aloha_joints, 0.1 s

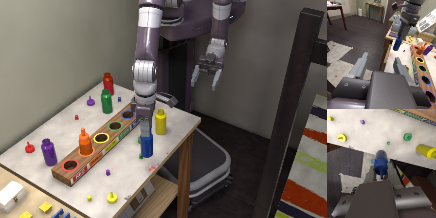R joints 46 46 24 70 -1 40 89, 391 -537 177, 0 -1 -100, -71 70 0, 32. L joints -56 57 20 108 -1 -80 0, 347 -249 212, 52 -82 -26, -84 -54 1, 68. Torso joints 833. Base. Camera 1171 -1065 997, -62 48 -62, 61 79 0
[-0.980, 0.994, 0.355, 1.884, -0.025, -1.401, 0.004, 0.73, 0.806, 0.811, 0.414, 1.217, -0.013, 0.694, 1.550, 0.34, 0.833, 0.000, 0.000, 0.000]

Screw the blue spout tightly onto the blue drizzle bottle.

[-0.980, 0.994, 0.355, 1.884, -0.025, -1.401, 0.004, 0.73, 0.777, 0.741, 0.443, 1.287, -0.011, 0.663, 1.150, 0.24, 0.833, 0.000, 0.000, 0.000]
